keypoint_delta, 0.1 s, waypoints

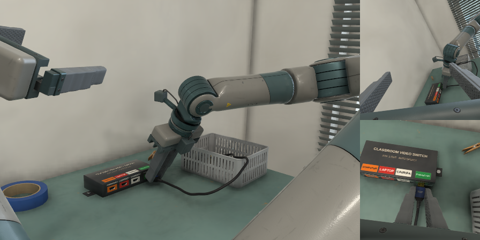R -57 367 896, -38 85 36, 69 1 72, 20. L -176 43 543, 25 7 97, 90 36 -26, 128. Camera 395, 0 24 97, 100 -2 0

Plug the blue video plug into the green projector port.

R499503501504499509491498496 L497501501501501501501501501
